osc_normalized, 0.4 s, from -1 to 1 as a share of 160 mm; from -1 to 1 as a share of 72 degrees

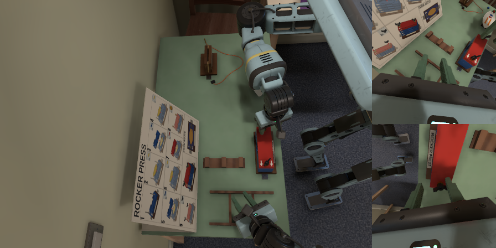R 379 -46 94, 0 1 -100, 98 19 0, 51. L 539 192 142, 24 -75 -61, -95 -30 0, 29. Base. Camera 617 366 1093, 5 -44 -90, -98 14 -12

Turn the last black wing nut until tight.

[-0.101, -0.219, 0.000, 0.001, -0.005, 0.050, 0.07, 0.000, 0.000, 0.000, 0.000, 0.000, 0.000, 0.47, 0.000, 0.000, 0.000]
